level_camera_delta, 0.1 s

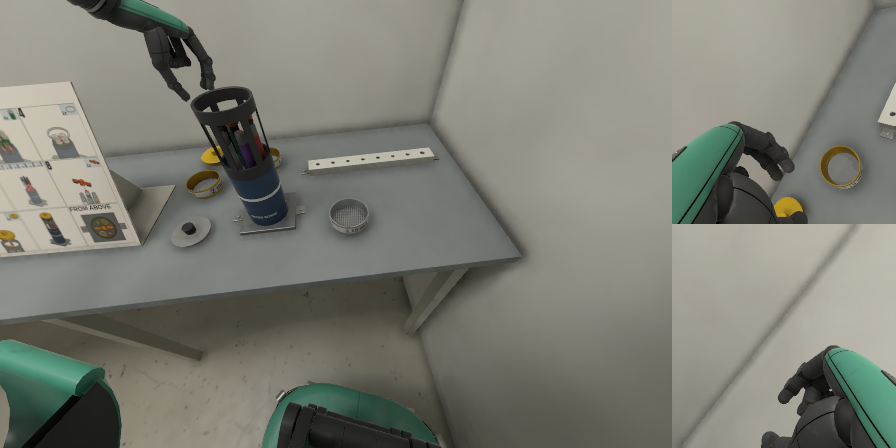R 176 -297 262, 13 82 56, 19 -58 80, 17, tips 15 24 124, 15 70 126, 6 43 74, -10 40 66, -22 39 60. L -277 162 473, 0 100 -1, -44 -1 -90, 38, tips 15 -21 124, 24 -73 125, 6 -74 125, -10 -40 66, -22 -39 59. Base. Head 13 38. Camera 389, -4 78 62, 100 5 0

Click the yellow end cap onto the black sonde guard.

R500500500500500500501t500500500i500500500m500500500r500500500l500500500 L477534529501467501491t500494500i500504500m500503500r500500500l501500500 B500500500
